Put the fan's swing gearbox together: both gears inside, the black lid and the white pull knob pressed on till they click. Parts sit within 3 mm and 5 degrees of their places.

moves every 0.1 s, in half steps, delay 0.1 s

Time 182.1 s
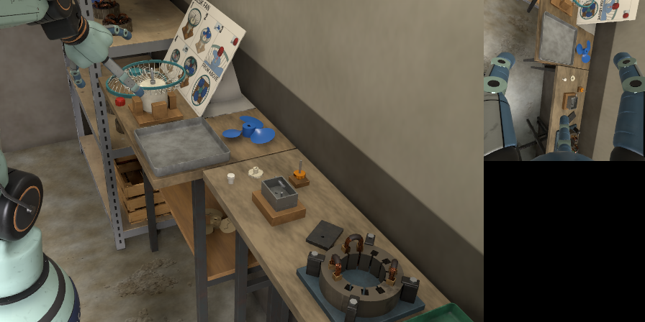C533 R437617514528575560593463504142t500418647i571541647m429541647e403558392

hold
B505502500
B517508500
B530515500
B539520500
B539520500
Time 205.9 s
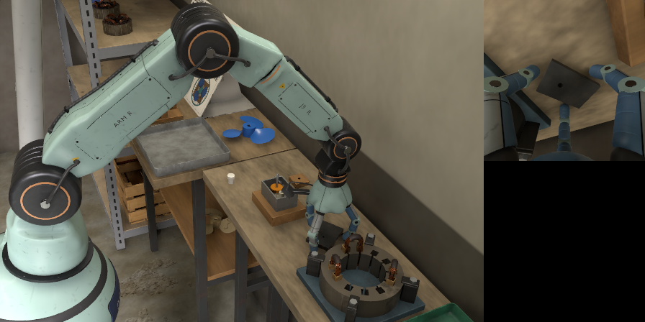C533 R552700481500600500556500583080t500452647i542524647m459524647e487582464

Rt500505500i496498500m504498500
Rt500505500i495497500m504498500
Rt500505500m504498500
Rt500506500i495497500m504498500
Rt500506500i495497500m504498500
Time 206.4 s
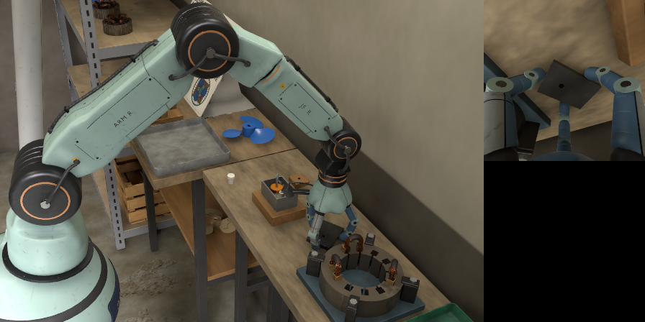C533 R552700481500600500556500583065t500461647i535520647m464520647e487582464

Rt500502499i498499499m501499499
Rt500504498i494497498m506496498
Rt500507498i490494497m511494497
Rt500508498i489494497m512493497
R500492500m511494498
R500480500
R500468500
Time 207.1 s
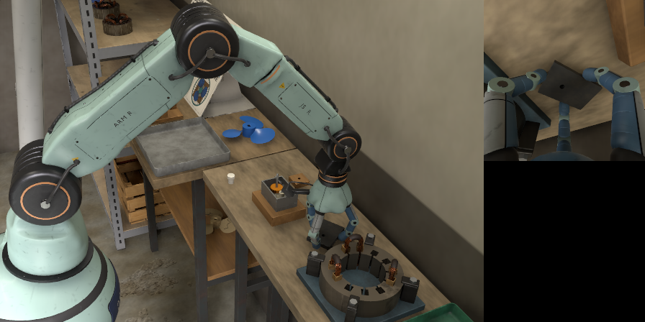C533 R552700481500600500556500583060t500463646i534519646m466519646e487582464

R500464500
R500466500
R500472500
hold
R500496500
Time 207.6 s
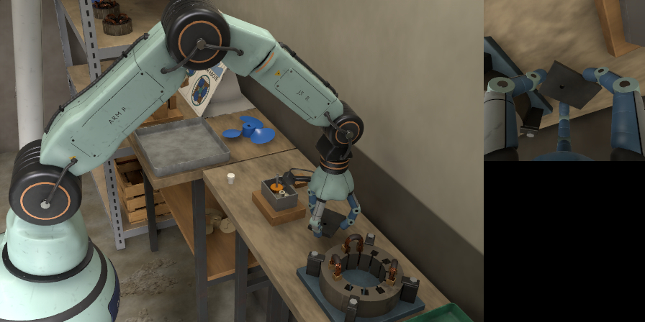C533 R552691481500600500556500583060t500463646i534519646m466519646e483578463

hold
hold
R491476509500516500500
R480452523500532500500
R461444544500538500500
R446448562500538500500
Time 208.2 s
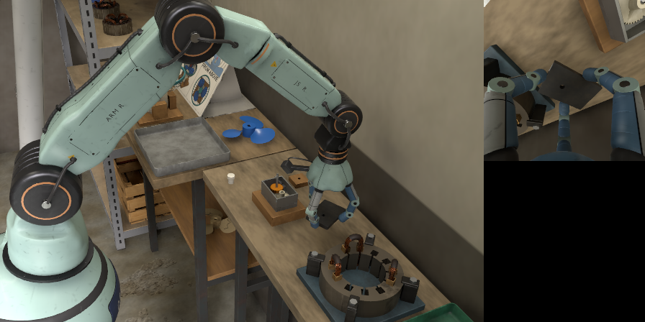C533 R550685483500600500565500576060t500463646i534519646m466519646e480575463

R438456573500538500500
R435468577501538502500
R439478570501538502500
R447486560499538503500
R459496547500538500500i489496498
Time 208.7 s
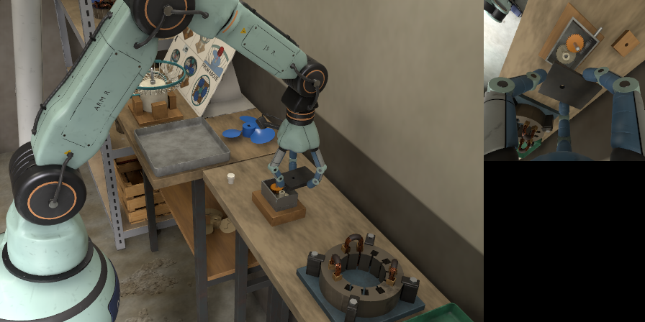C533 R533674502500600500588500547060t500463646i534519646m466519646e468566468

R472506534500542500500
R486504518501564502500
R497502504501586502500
R500500500500596500500m512495497
R500500500500598500500
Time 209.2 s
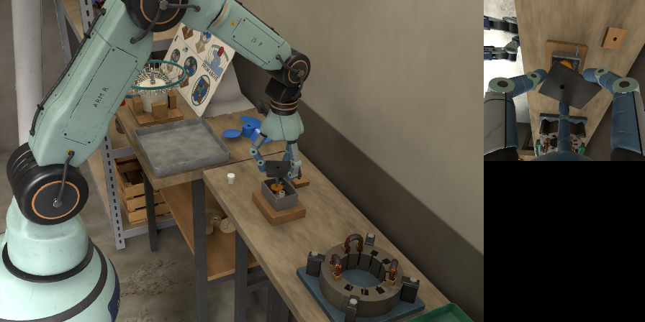C533 R527674510500600500600500493060t500464646i533519646m466519646e465565470

R500500500500600500500
R500500500499596498500
R500500500499584498500
R500500500500568500500
R500500500500538500500
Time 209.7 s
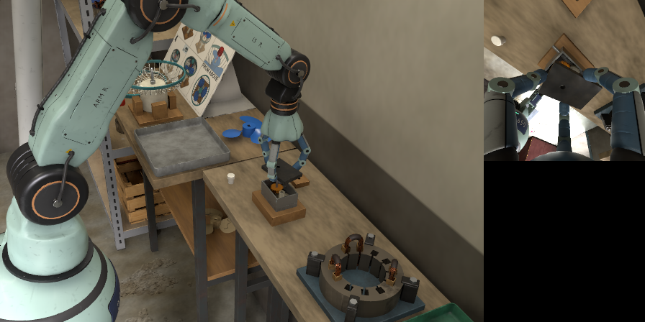C533 R527675510500600500556500417060t500464646i533520646m466519646e465565470

hold
hold
R500506500
R500514500
R500516500
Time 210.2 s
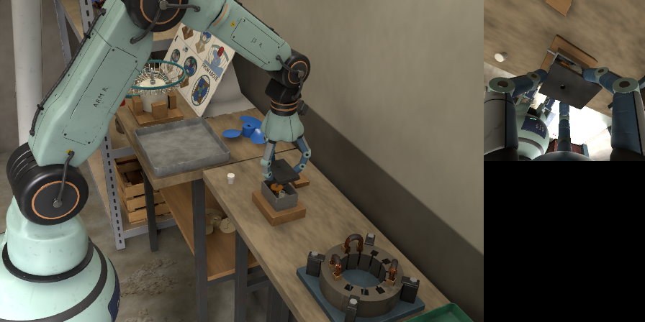C533 R527675510500600500542500409060t500464646i533520646m466519646e465565471

R500512500
R500510500
R500512500i489495497m512496497
R500518500
R500524500
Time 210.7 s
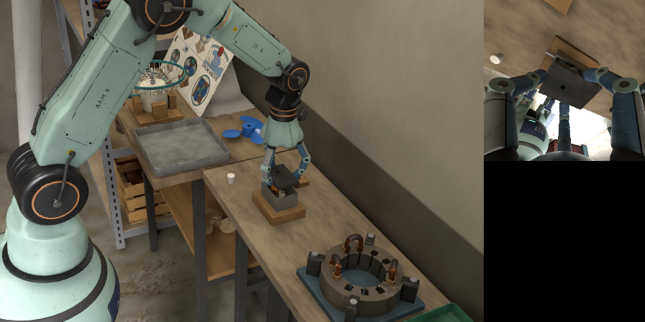C533 R527679510500600500542500409060t500464646i533519646m466519646e467567471

R499522498
R500518500
R500512500
R500508500
R500504500
